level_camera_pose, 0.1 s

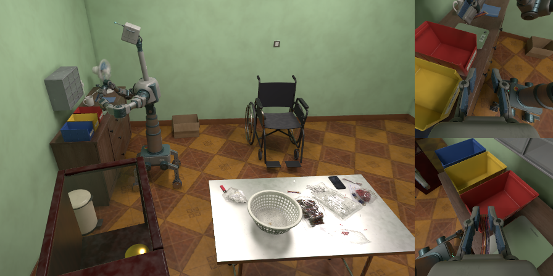R -1107 1146 2636, -37 58 -73, -89 0 45, 17. L -985 1156 2483, -29 57 77, 93 -1 36, 33. Base. Camera 1343, 0 52 86, 100 0 0
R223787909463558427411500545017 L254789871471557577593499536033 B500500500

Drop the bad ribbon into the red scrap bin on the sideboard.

R216787900459557429413500550013
